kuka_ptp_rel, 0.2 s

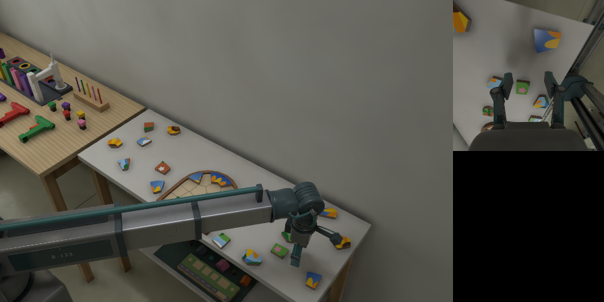R joints 39 88 158 158 0 -88 -143, 657 -484 59, 0 1 -100, -97 -24 -1, 60. Torso joints 603. Base. Camera -45 -809 1116, 57 48 -66, 63 -78 -2

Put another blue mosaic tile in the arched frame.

PTP_REL {A1 2.13, A2 -0.37, A3 6.3, A4 6.4, A5 0.03, A6 0.38, A7 -3.80}
